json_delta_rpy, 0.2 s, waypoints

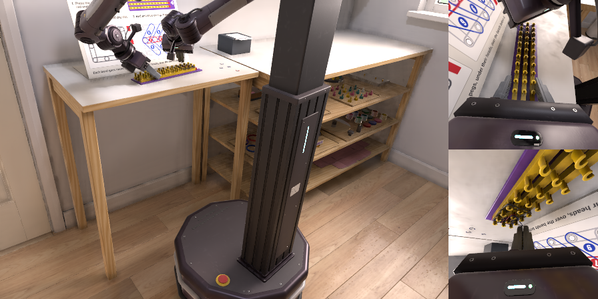R 465 -73 842, 44 -51 -74, 75 66 -1, 1. L 434 87 820, 0 -74 -68, -100 0 0, 50. Base. Camera -565 760 1216, 58 -63 -51, -71 -70 7

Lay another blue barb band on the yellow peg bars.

{"right": {"position": {"x": 0.9, "y": -2.5, "z": -4.8}, "rotation": {"roll": 0.0, "pitch": -0.3, "yaw": 0.3}, "grip": 0.04}, "left": {"position": {"x": -4.2, "y": 1.8, "z": -12.5}, "rotation": {"roll": 1.6, "pitch": 0.2, "yaw": 0.0}}, "base": {"forward": 0.1, "left": 0.0, "turn_left": 0.0}}
